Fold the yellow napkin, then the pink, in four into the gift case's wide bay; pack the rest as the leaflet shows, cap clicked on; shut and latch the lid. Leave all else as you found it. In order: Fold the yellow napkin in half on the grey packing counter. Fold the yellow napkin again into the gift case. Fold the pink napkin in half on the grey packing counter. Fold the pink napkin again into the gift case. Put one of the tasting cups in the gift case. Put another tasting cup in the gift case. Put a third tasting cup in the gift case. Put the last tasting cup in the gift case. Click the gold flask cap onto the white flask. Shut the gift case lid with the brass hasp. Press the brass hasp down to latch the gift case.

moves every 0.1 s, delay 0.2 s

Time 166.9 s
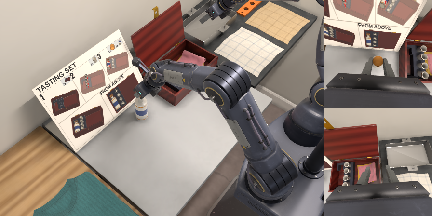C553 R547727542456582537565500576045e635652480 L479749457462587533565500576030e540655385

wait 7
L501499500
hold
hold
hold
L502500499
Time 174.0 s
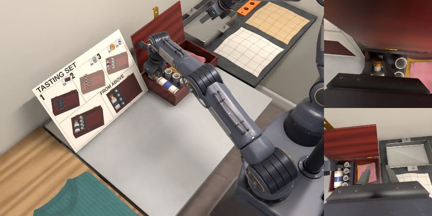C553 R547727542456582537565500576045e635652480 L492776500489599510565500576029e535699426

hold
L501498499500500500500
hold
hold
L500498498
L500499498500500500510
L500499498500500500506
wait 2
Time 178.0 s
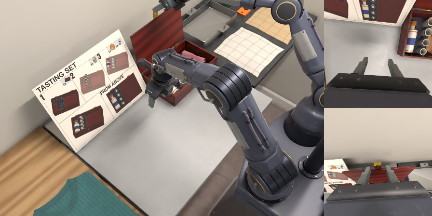C553 R498707534447571546565500576045e602664476 L496749447488599510565500576060e540654382

R497504502
R493509506500500501500
R490512507
R491512507500500501478
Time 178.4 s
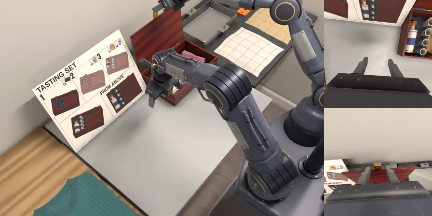C553 R497708535447571546565500576045e601665476 L496749447488599510565500576060e540654382

R494509505
hold
R500501500
hold
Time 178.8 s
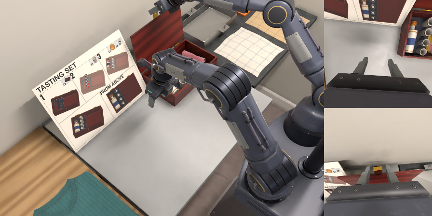C553 R493713537446571546565501576045e597670478 L496749447488599510565500576060e540654382

hold
hold
hold
R514496489501500500500
R527493477502500501500
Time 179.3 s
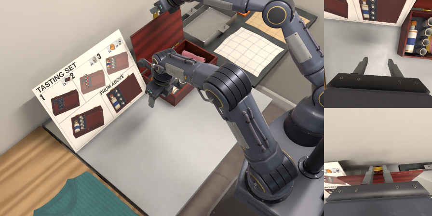C553 R493713537446570546565500576026e597670478 L496749447488599510565500576060e540654382

R538495469
R541499466501500501500
R541504466501500501500
R540508466502500501500
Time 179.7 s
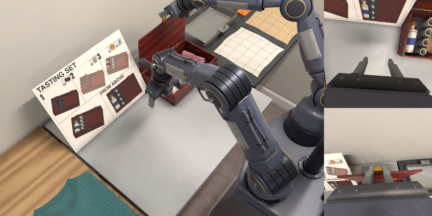C553 R504712528445569547565500576026e607659473 L496749447488599510565500576060e540654382

R539513467502500501500
R538517468501500501500
R537523469501500501500
R534526471501500501500e512491475
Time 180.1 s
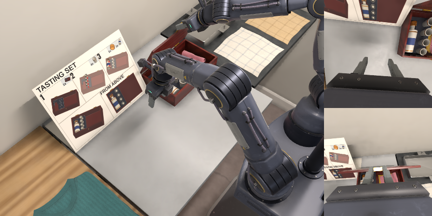C553 R521716514443566549565500576026e621648462 L496749447488599510565500576060e540654382

R526524478501500501500e503495477
R520522483501500501500
R516520487
R516521487501500500500e489501476
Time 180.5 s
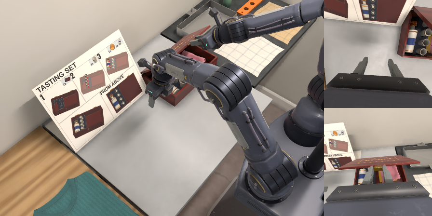C553 R533726503441564550565500576026e627644451 L496749447488599510565500576060e540654382

R514521489e494501496
R513521491e499501515
R511520491500500501500e500502522
R511522492501500501500e497504521
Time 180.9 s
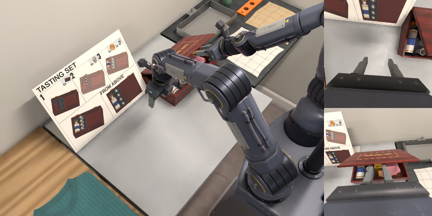C553 R539735498441563551565499576026e624643443 L496749447488599510565500576060e540654382

R513530490502500501500e488507521
R514538489502500501500e479512526
R511537491501499502500e476515530
R508531493e478516530
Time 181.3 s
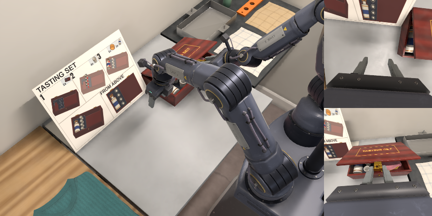C553 R544747494440561552565499576026e622645452 L496749447488599510565500576060e540654382

R506525495e482516526
R505520496501500500500e485515521
R503515497e488513516
R503512498500500500500e490510513
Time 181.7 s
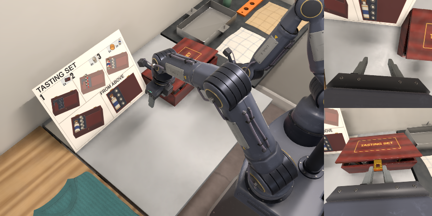C553 R547760492439560552565500576026e613652464 L496749447488599510565500576060e540654382

R502507499e494507510
R502505499e497506509
R502503499e499505508
R501502499e499505507
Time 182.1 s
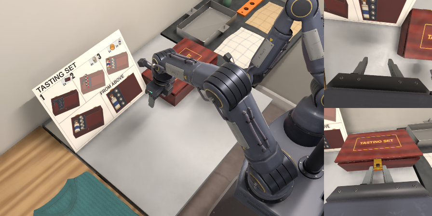C553 R547765491439559552565500576026e609656470 L496749447488599510565500576060e540654382

R501502499e499505508
R501502499e500505508
R501502499500500500500e500505508
R501502499e500505508
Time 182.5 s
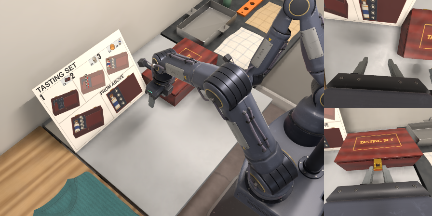C553 R547766491439559552565500576026e609658473 L496749447488599510565500576060e540654382

R501502499e499505507
R501502499e500505507
hold
hold
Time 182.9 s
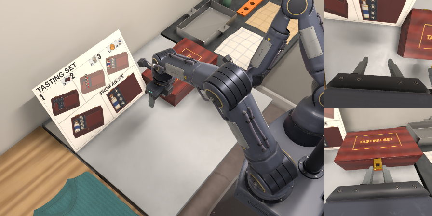C553 R548767491439559553565500576026e608660477 L496749447488599510565500576060e540654382

hold
R501500499500500500510
hold
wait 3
R501499500
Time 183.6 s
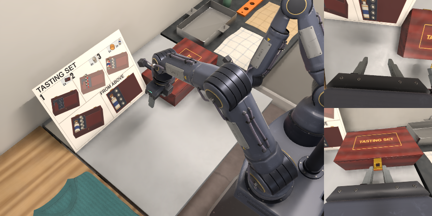C553 R548768491439559553565500576026e608661478 L496749447488599510565500576060e540654382

R503495496
R507487489498500498500
R504487485
R494497487499500499500
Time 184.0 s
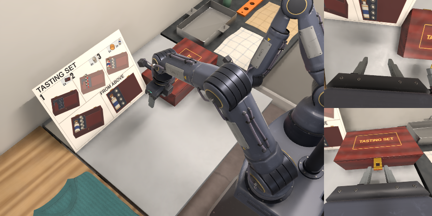C553 R548767490439559553565500576036e609660477 L496749447488599510565500576060e540654382

R488509493
R491516498
R495519502501500502500
R494520505502500503500
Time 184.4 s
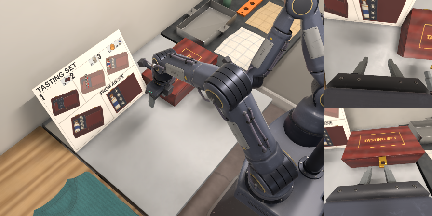C553 R546766486440561551565500576036e609659474 L496749447488599510565500576060e540654382

R491518508503500503500e478521507
R489515510503500503500e482519505
R491510508502499503500e489515507
R493505506e496510509
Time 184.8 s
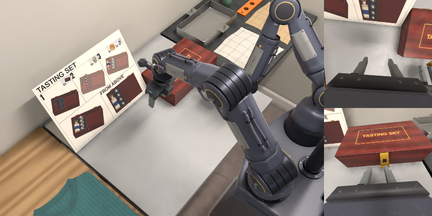C553 R543774488438558553565500576036e599668478 L496749447488599510565500576060e540654382

R495503505e500507510
R495502505e502507510
R496502504e502505508
Re501503504
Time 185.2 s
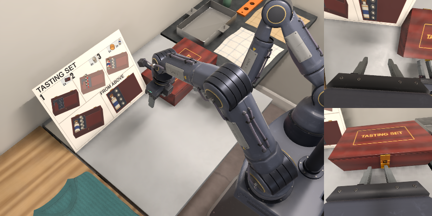C553 R539777491436556554565500576036e597672481 L496749447488599510565500576060e540654382

hold
hold
R509495492
R518488485
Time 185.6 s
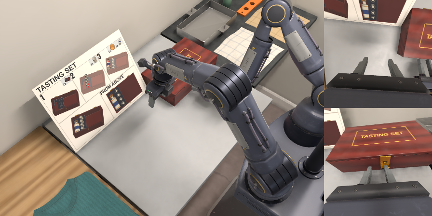C553 R538778492437556554565500576036e597674483 L496749447488599510565500576060e540654382

R522478481
R523470480
R522466481
R521466482
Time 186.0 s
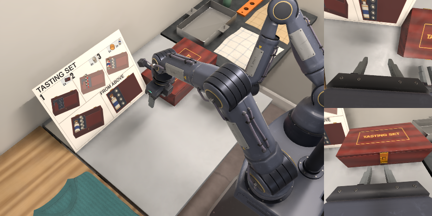C553 R545772486436556553564500576036e600669481 L496749447488599510565500576060e540654382

R518471486
R513478489
R507488494
hold
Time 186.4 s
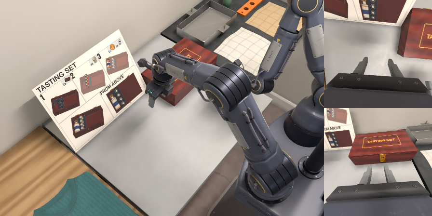C553 R553759479436556553564500576036e613657475 L496749447488599510565500576060e540654382

hold
hold
hold
hold
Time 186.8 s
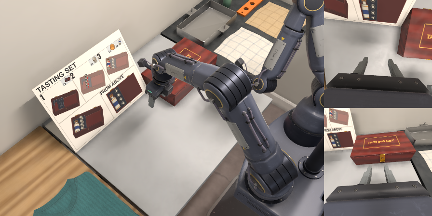C553 R554757478436556553564500576036e616655473 L496749447488599510565500576060e540655382

hold
hold
hold
hold
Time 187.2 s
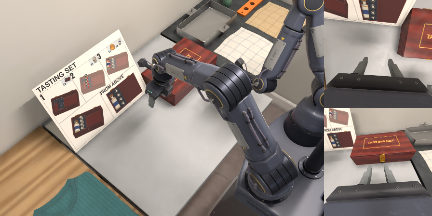C553 R554757478437556554565500576036e616655473 L496749447488599510565500576060e540654382

hold
hold
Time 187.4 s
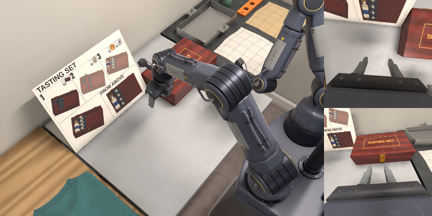C553 R554757478437556554565500576036e616655473 L496749447488599510565500576060e540654382

hold
hold
hold
hold
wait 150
done
